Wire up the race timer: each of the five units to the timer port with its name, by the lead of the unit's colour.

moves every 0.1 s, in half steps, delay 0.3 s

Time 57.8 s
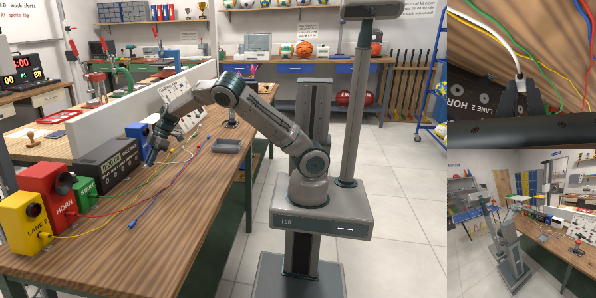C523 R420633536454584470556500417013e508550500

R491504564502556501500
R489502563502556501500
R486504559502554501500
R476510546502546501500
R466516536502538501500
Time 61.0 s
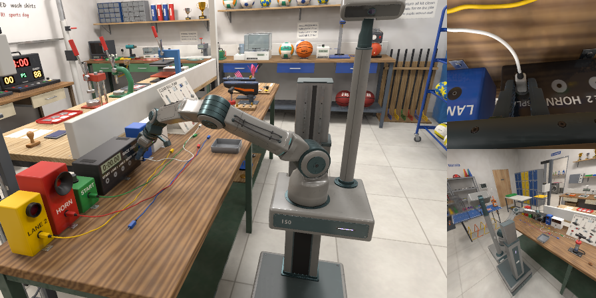C523 R403639565447583514474500403025e495568497

hold
R508488498
R516478496
R530462488500498500500
R537456475500494500500
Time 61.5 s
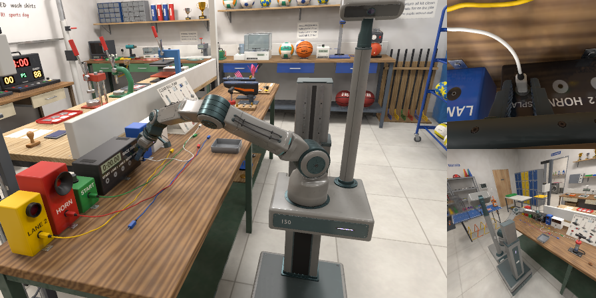C523 R402639565446583515474500403025e495568497

R535460444500480500500
R527476409500464500500
R521492380499450497500e539454472
R519500368499444497500
R516504361499440497500
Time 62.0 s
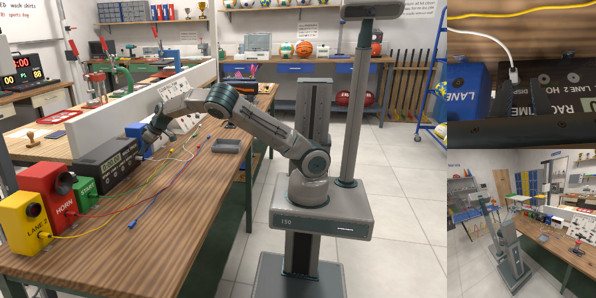C523 R409630560444582512479500402025e502558493

R516504361499440497500
R519502360499440497500
R520502361501440498500e520484477
R520502361500440500500e514492476
R520504361501440498500
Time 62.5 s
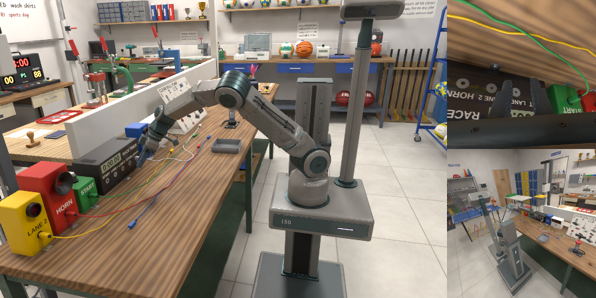C523 R414630524447583483531500405025e511548487

R521502364499440497500
R521500364499440497500
R520506373501442498500
R519512384500446500500
R517520403500454500500e486520476
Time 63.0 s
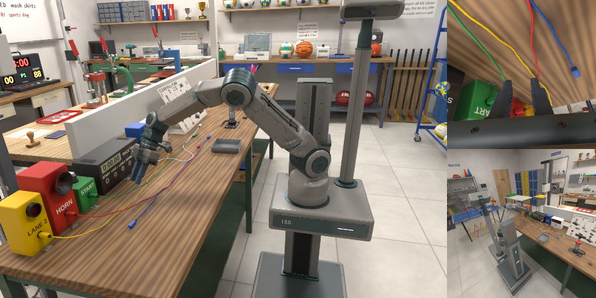C523 R419630490463584460574500433025e515545482

R514528425498462499500
R511528446500472500500
R507520465500480500500
R504510481
hold
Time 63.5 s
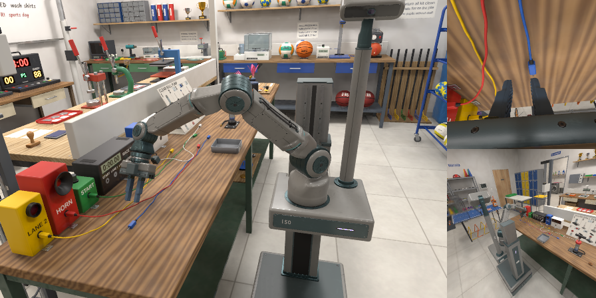C523 R424635465482584448595500468025e513549476

R500500500
hold
hold
R500508493
R502518485
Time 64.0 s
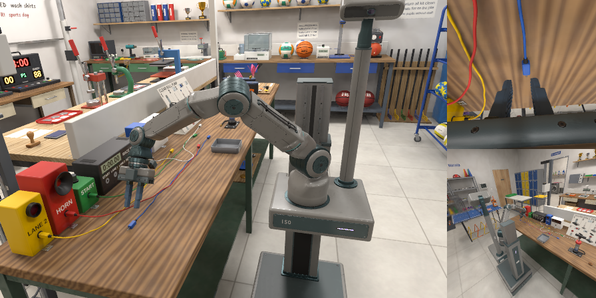C523 R424637461485584448597501474025e511551475

R502534473
R502542469499500497500
R500542472
R499534481
R499526490
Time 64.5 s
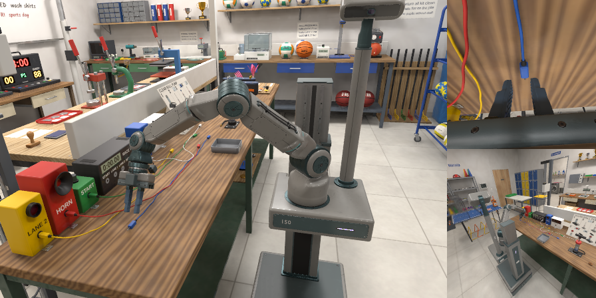C523 R425641458485584448597501474025e511552474

R500518496
R499508497
R500502500
hold
R500500500500500500475
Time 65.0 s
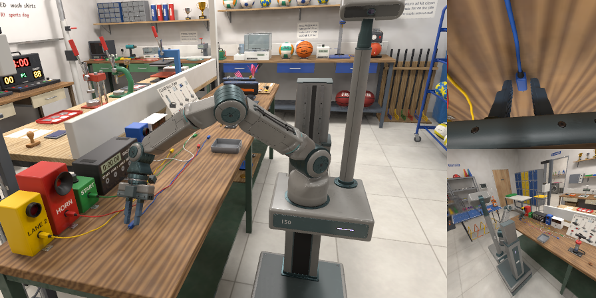C523 R424648454487584447597499474025e508556472

hold
hold
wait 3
R500484500501500503500
R499468506501502503500
R493452528501514503500
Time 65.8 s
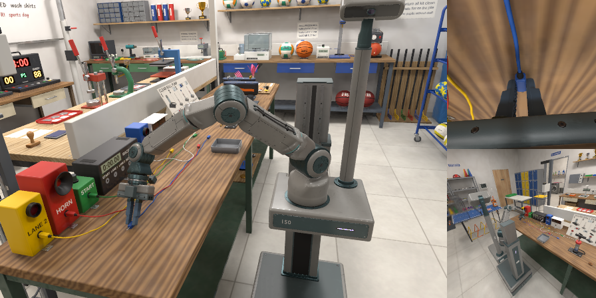C523 R424648454486584447597499474013e508556472

R485448554500528500500e520474509
R478450573500538500500e521474512
R476456581500544500500e518476513
R476468585499548502500e515478513
R476478585499552502500
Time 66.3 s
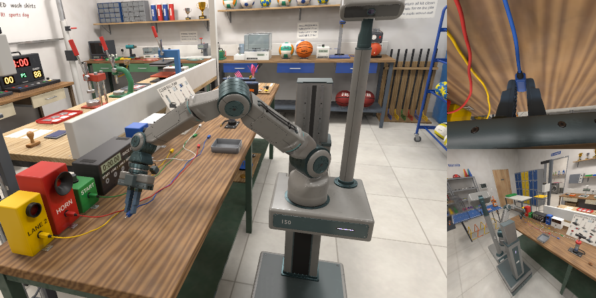C523 R422639461479584450593500462013e511551474

R477490584500554500500
R477496584500554500500
R478502582500554500500
R477502584499556502500
R480504583501556503500
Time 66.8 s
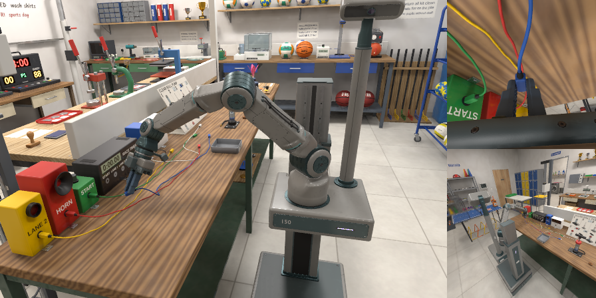C523 R416633482460584463568500427013e514547476

R480502583501556503500
R480502583502554501500e487520483
R480502583500554500500e482528480
R481504581500554500500
R477504575501552503500
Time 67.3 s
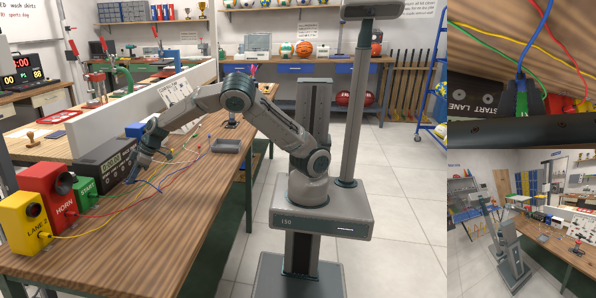C523 R411634503446583485527500404013e514548476

R468510555501544503500
R462516538500534500500
R465516524500524500500
R473512514500516500500
R485506505
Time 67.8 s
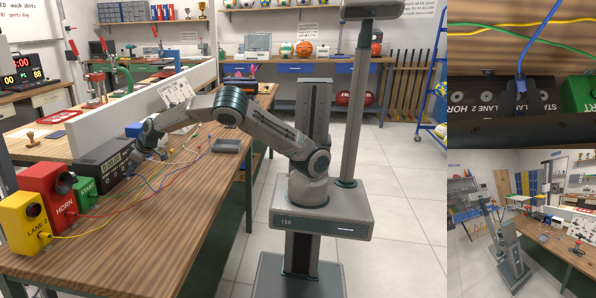C523 R404636520445583508485500401013e508556471

hold
hold
hold
hold
R495500501
R489500503
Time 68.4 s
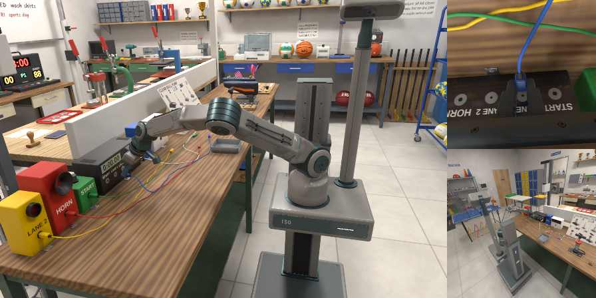C523 R400638523446583514475500403013e503564470

R484502504
R480502507
R478500506
R481500505
R482500503
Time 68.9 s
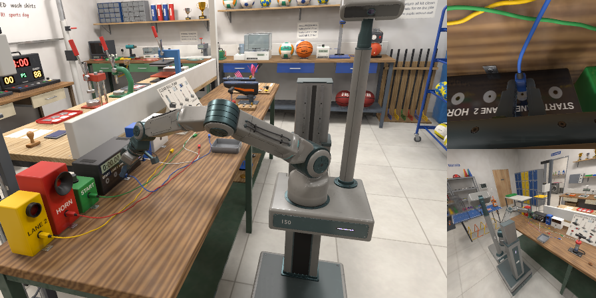C523 R398638523446583514475500403013e501565471

R482500503501500503500
R479500504
R480500502
R479500504
R485500503500498504500
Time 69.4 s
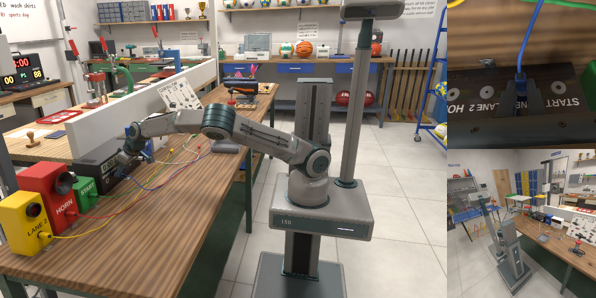C523 R393639525446583514475500403013e498569473

R483500502501498505500
hold
R483500502
hold
hold
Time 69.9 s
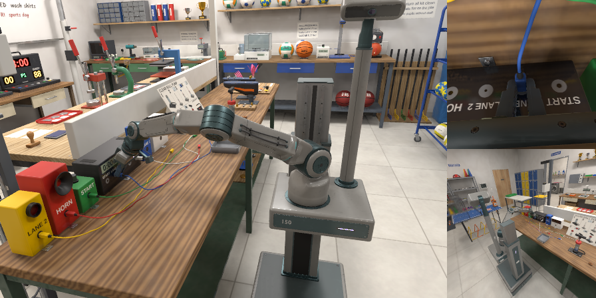C523 R392638525447584514475500403013e497570474

R488500500
R494500499501498505512
R496500500
Re501500494
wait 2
R501500498499500502500
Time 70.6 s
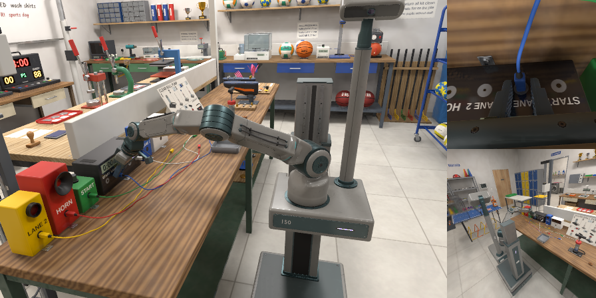C523 R392639525446583514475500403025e498570474

hold
hold
hold
R507490500
R515478497
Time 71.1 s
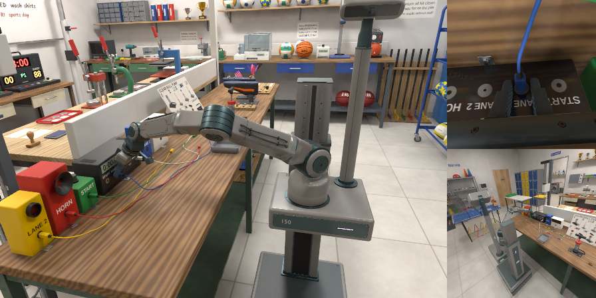C523 R392639525445582514475500403025e498570473

R530462496500502500500
R540456502500506500500
R546460529500520500500
R546474561501536498500
R544490588501548498500e492520486
R545498602500556500500e481536493
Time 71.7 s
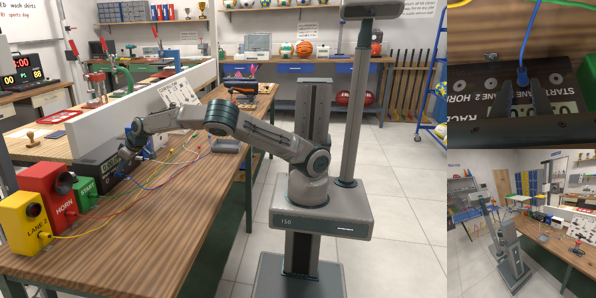C523 R397632525445582515474500404025e502564471

R548500609500560500500e474542501
R547500610500560500500e470546512
R548500609500560500500e465548521
R549502607498560499500e463552532
R549500607500558500500e464548542
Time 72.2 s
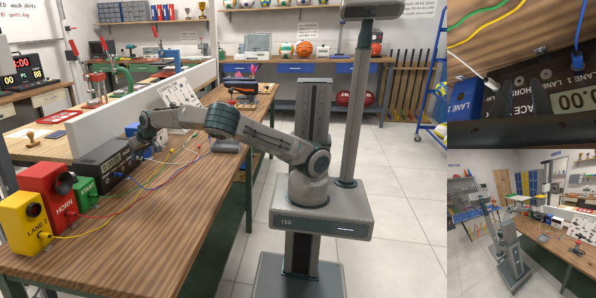C523 R407629543454583533442500418025e501568469

R547502606500558500500e464550553
R548502604500560500500e466548566
R547502602499560502500e468548576
R543506597499554502500
R536512590500550500500
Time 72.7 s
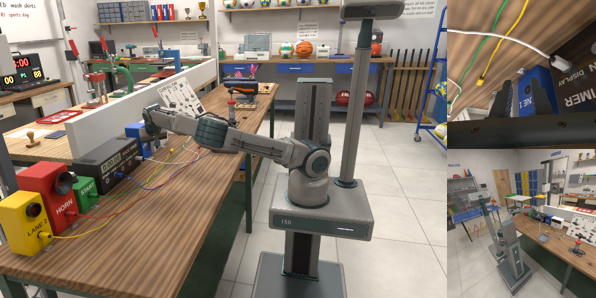C523 R420630573479583551408500462025e492580477

R524520579500542500500
R514526568500536500500
R506526550499526502500
R503522534500518500500
R500512516
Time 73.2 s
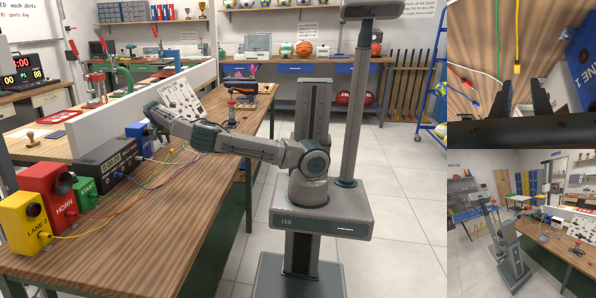C523 R430632596504584555400500507025e486590498

hold
hold
hold
R504508505
R506520510500498500500
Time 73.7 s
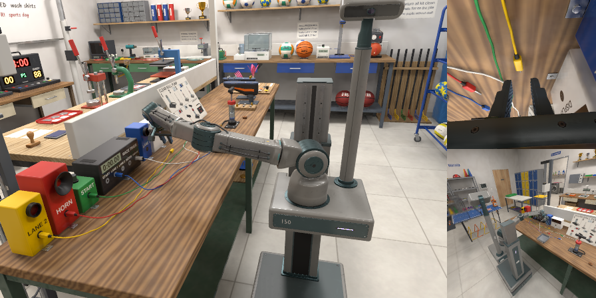C523 R431636604512584553402500521025e486595510

R510538519500496500500
R511548525499494502500
R511548525e497526501
R506540517500496500500
R503530511
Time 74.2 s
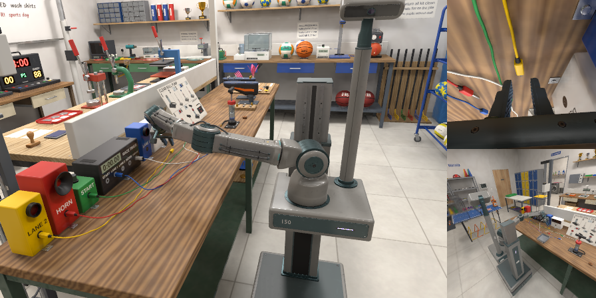C523 R432641606511584554402500519025e485596510

R501520505
R502510504
R500504500
hold
R501498498500500500475
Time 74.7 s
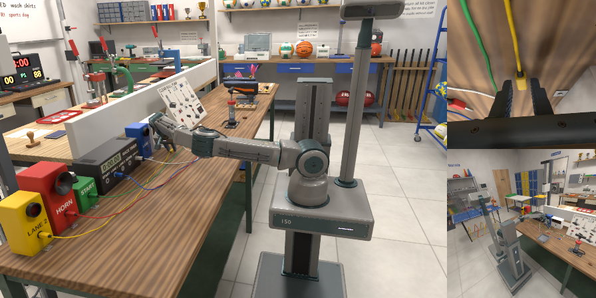C523 R433649610509584554401500517025e485601511

hold
R500500500
hold
hold
hold
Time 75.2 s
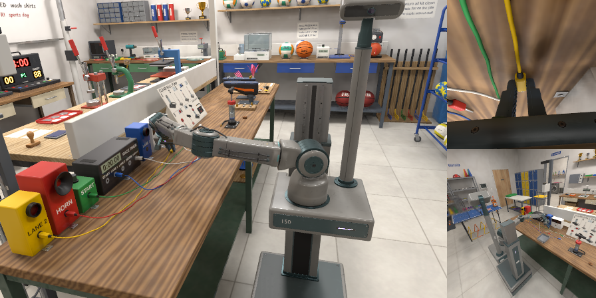C523 R433650610509584554401500517013e485601511

R501482498
R500462493500498500500
R496444467500486500500
R491440439500472500500
R485444415500460500500
R481450408500454500500e518440397
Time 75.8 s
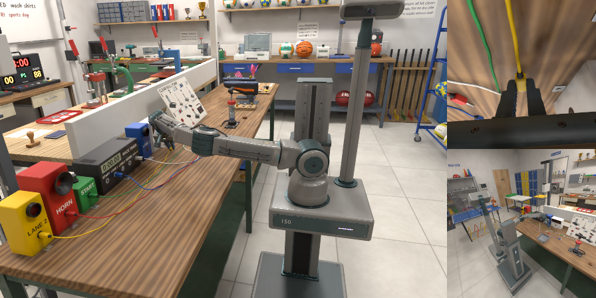C523 R433645609509584554401500516013e485599511

R477466404500450500500
R470480400501446498500
R464492394501444498500
R463500393500442500500e538444434
R462504390500442500500
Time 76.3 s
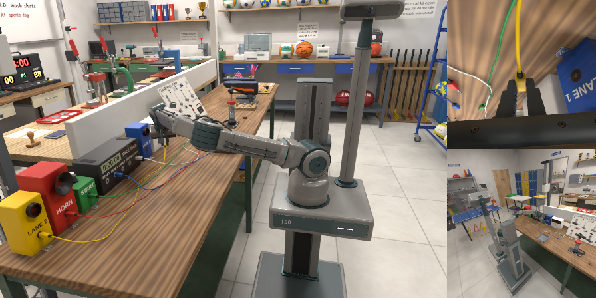C523 R428634588488584553402499478013e488585488

R462504390500440500500
R461504387500440500500
R463504388500440500500e538446483
R462506390500442500500
R461508399501444498500
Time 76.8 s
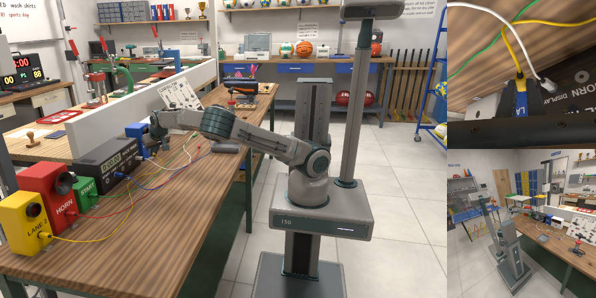C523 R419634560463583541425500433013e498570473

R456510428500450500500
R454516460500460500500
R457518487498472499500
R467516497498482499500
R482508503500490500500
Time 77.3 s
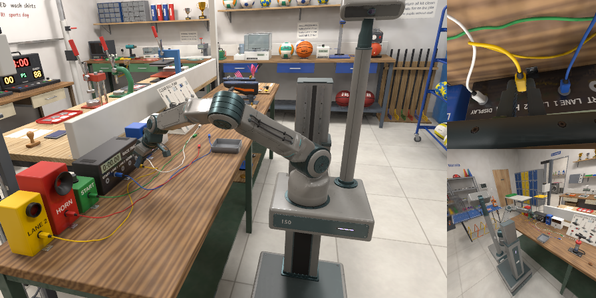C523 R409636537448583521464500407013e505559472

hold
hold
hold
hold
hold
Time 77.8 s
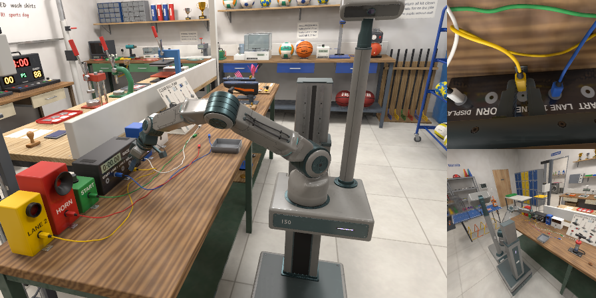C523 R403638536446583514475500403013e502561478

R496500502
R489502503
R483502506499500502500
R477504508
R477500508
R479500504e487522502
R482500503502500501500
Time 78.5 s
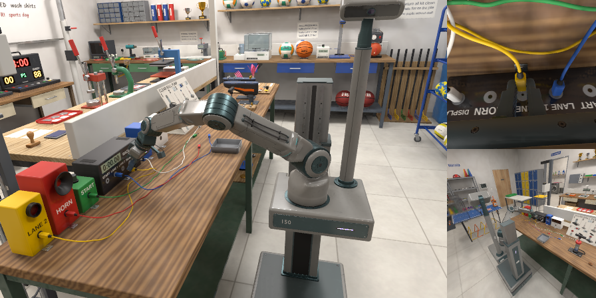C523 R401638537446583514475500403013e501563479

R481500505
R480500507501500503500
R480500507
R478500506501500505500
R479500504
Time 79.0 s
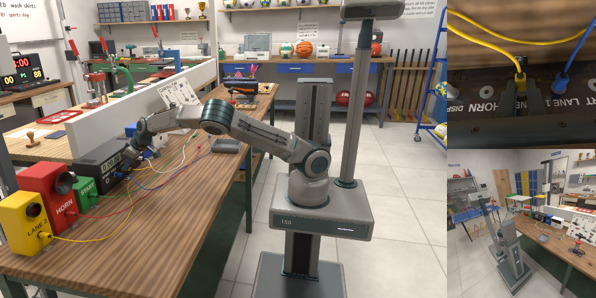C523 R396639538446583514475500403013e498567480

R485500503
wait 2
R490500501
R495500501501500505512
R496500500
R498502499501500503500
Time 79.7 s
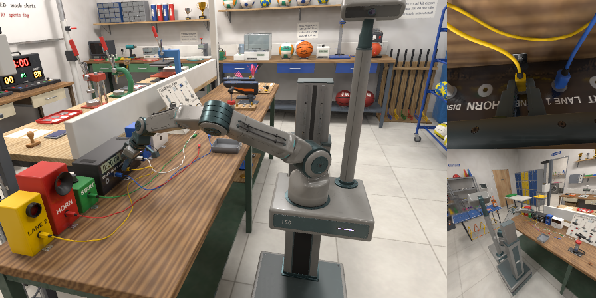C523 R395639539446583514475500403013e496569482

R500500500
hold
hold
R508490498
R516478496
R531462495500502500500
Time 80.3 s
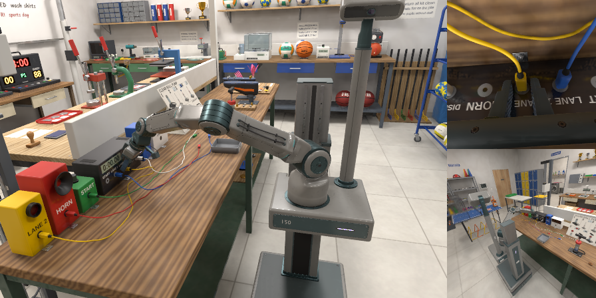C523 R395639539444582515475500403025e497568481

R543456502500506500500
R559460530500518500500
R570474559498530499500
R579490587498540499500e510488490
R584498602499546497500
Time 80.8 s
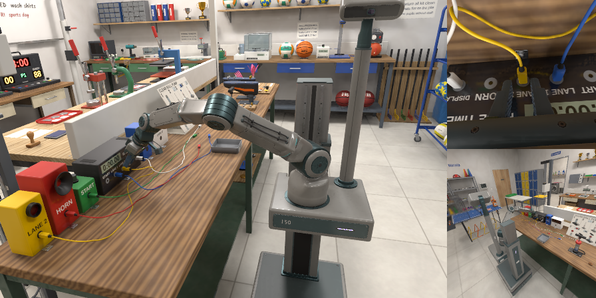C523 R400633538444582515473500404025e501562479

R587500608499550497500
R587500608499550497500
R588500607500550500500e484520507
R588500607500550500500
R588502607500552500500
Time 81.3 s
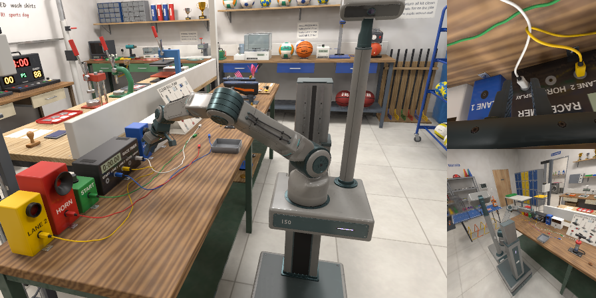C523 R419629559453583532443500418025e504558477

R588500607498552499500
R589502605498550499500e470536536
R589502602498550499500
R584506595499546497500
R574510587500542500500
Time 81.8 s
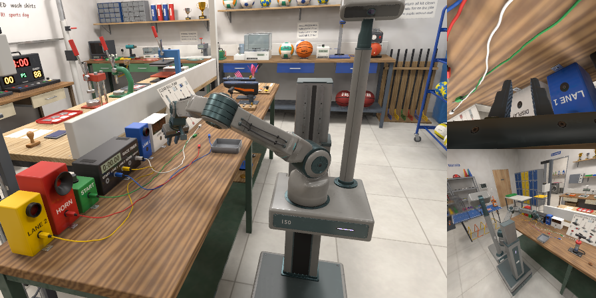C523 R441630586472583548413499450025e499563482

R563520571500536500500
R550526557500532500500e476544537
R535526539501524498500e479540527
R522520526500516500500e487528518
R513510514500508500500e496510511
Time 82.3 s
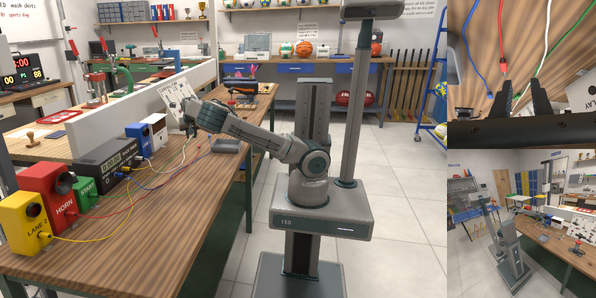C523 R461632609492584554401499486025e493572494

Re498504503
hold
hold
hold
R501510505500498500500
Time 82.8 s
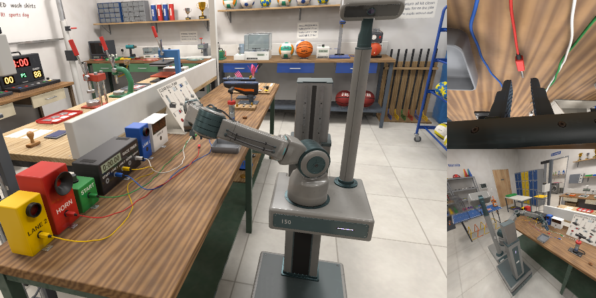C523 R466636615499584554400500499025e490578498

R502522513
R503538523500496500500
R502548529500494500500
R501550526500494500500
R502542520
R499530509
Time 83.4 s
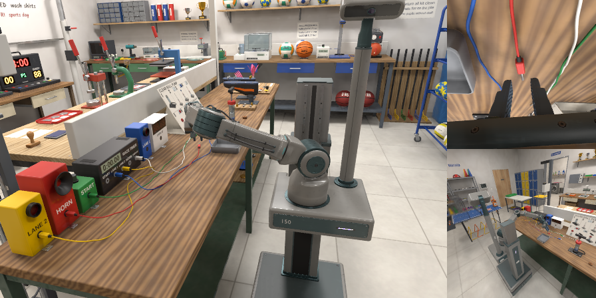C523 R467640617499584554400500497025e490579501

R500518507
R499510502
hold
hold
R500500500500500500475
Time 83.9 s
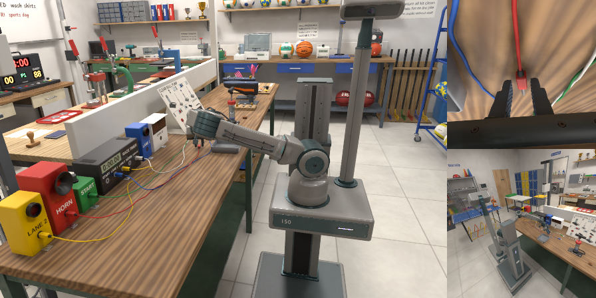C523 R467650621497584554400500495025e489582506

hold
hold
hold
hold
hold
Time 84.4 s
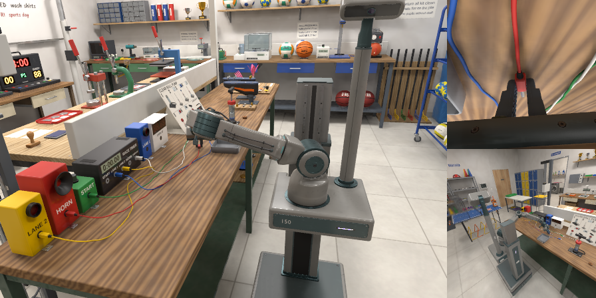C523 R467650622497584554400500495013e489582506

R498482499
R497464494502496501500e504486489
R481446473502486501500
R467442449500476500500
R453442429498468499500
R448452419498462499500
R438468408500458500500e531448442
R433480401500454500500e531454442
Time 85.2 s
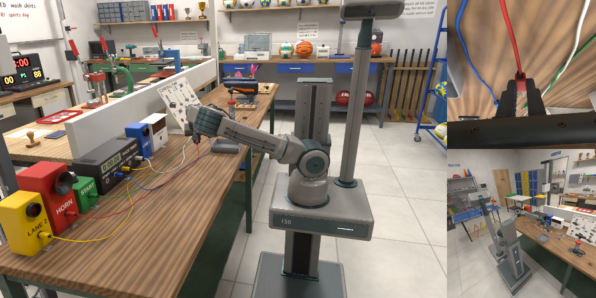C523 R463641617492584554401500486013e491576501

R427494391500452500500
R425500387500450500500
R426506385500450500500
R424504384500450500500e530466471
R424504384500448500500e527474477
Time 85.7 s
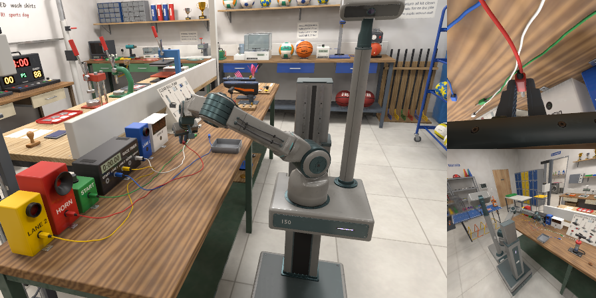C523 R448633593473584548413500451013e499563487

R425506382500448500500e522478483
R426506388500450500500e517482491
R428506396500452500500e508490498
R430512425500458500500
R439518458500466500500
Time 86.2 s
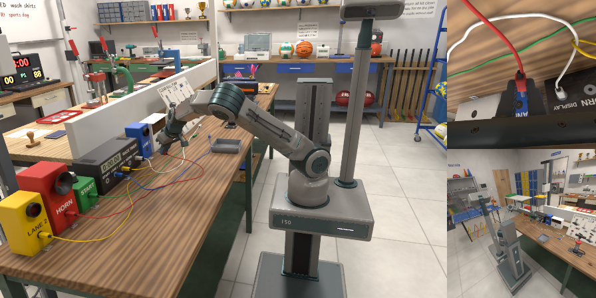C523 R429634564455583532442500419013e506555480

R452518486500476500500
R468514500499484502500
R482506503
R494504503
hold
